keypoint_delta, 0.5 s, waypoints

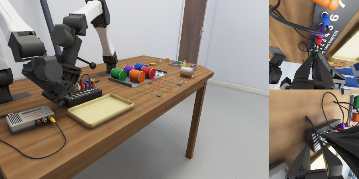R -263 284 615, 41 79 45, 52 -61 60, 34. L -253 255 651, -28 91 -30, 74 0 -67, 10. Camera 314, 1 36 93, 100 -3 0

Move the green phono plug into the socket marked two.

R500500500502498502497503497 L503477512491496502505497489
